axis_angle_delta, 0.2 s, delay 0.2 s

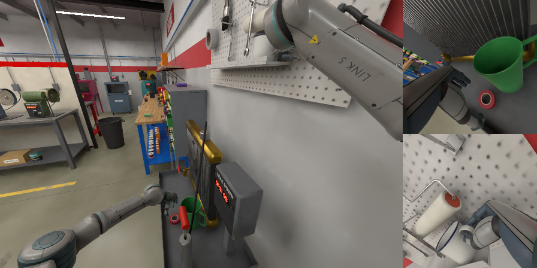R 674 -116 909, 95 31 -5, 31 -95 -1, 8, tips 15 36 122, 21 59 122, 4 59 123, -13 58 120, -27 62 108. L 681 292 126, -1 1 -100, -99 16 1, 76, tips 15 -2 122, 21 -93 121, 4 -93 123, -12 -93 119, -28 -93 103. Head 11 23. Camera 141 18 821, 90 18 -39, 19 -98 0

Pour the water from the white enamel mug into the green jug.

right position: -0.2 0.1 0.1; rotation: -0.01 0.01 -1.00 1.0; gripper: 0.0; thumb: 0.0 0.2 -0.1; index: 0.0 -0.4 -0.1; middle: 0.0 -0.8 0.0; ring: 0.0 -0.4 -0.1; little: 0.0 -0.8 -0.1
left position: -1.8 -0.1 9.1; rotation: -0.90 0.35 -0.25 5.1; gripper: 7.6; thumb: 0.0 0.1 0.0; index: 0.0 0.0 0.1; middle: 0.0 0.0 0.0; ring: 0.0 0.0 0.0; little: 0.0 0.0 0.0
head: -0.1 -0.1
